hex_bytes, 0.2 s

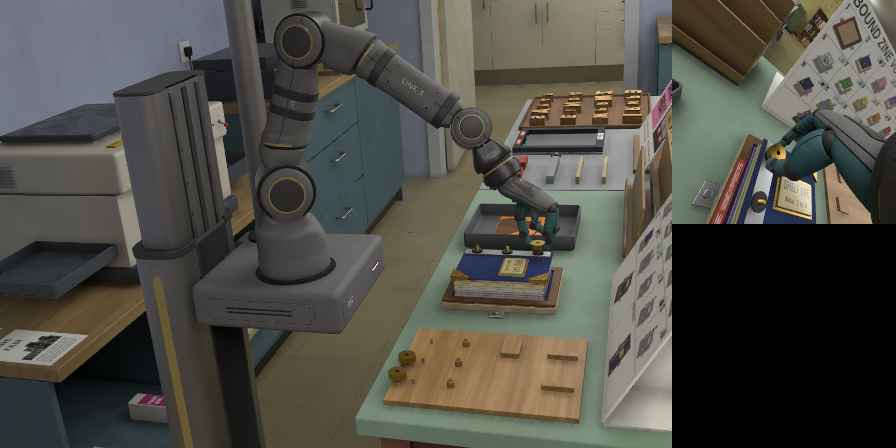R 279 515 1243, 0 100 2, 81 1 -58, 10, tips 13 23 104, 13 53 106, 5 38 52. Base. Camera 588, -3 34 94, 99 10 0

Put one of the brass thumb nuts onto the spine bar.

7F88027F48067FFC0CFFF800800800800800800800800800800800800
